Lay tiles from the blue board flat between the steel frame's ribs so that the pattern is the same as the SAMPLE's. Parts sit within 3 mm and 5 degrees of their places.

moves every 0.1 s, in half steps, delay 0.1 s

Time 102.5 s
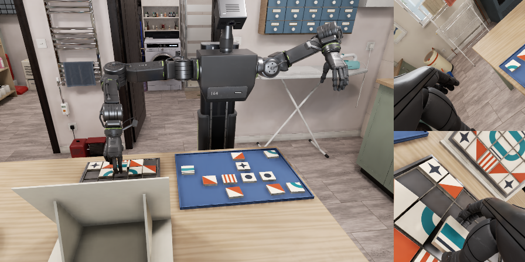C526 R432639469498599514512514402046t513511604i520569605m505569605r492535547l482535542e413573557 L631569504500600500488500599081t513510603i518411604m503410605r489410602l476412586e663540593

R500526506
R500526506
R500518503
hold
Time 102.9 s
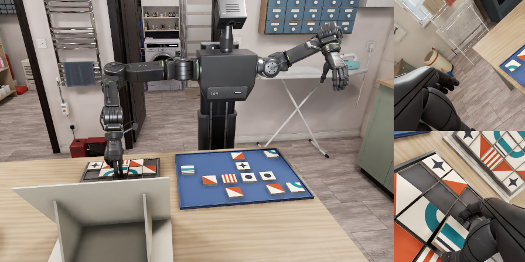C526 R432643470498599514513514402046t513511604i520569605m505569605r492535547l482535542e414574556 L631569504500600500488500599081t513510603i518411604m503410605r489410602l476412586e663540593

hold
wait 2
Rt499512499r499501500
R501498504
hold
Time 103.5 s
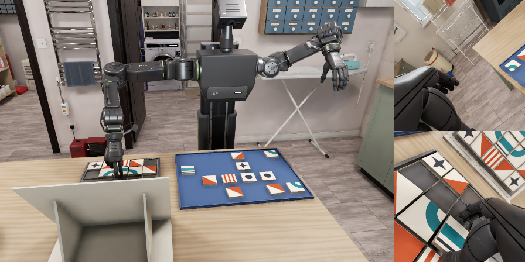C526 R432643470498599514513514402046t512511604i520569605m505569605r491536547l482535542e414574556 L631569504500600500488500599081t513510603i518411604m503410605r489410602l476412586e663540593

hold
hold
R503500503t500506499i500498500m500496499
Rt501500500i500499500m500499500
R501502501t500499500i500501500m500501500
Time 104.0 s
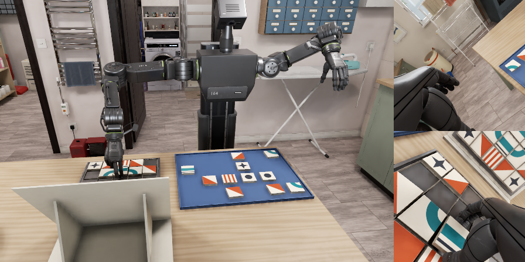C526 R432643470498599514513514402046t511511604i520569605m505569605r491536547l482535542e414574556 L631569504500600500488500599081t513510603i518411604m503410605r489410602l476412586e663540593

R500500503t500499500i500502500m500502500
R500490503t500498500i500503500m500503500
R506478500497500500500t500497500i500503500m500503500
R537460489484500499500t500491500i500508500m500508500r500498502l500499503
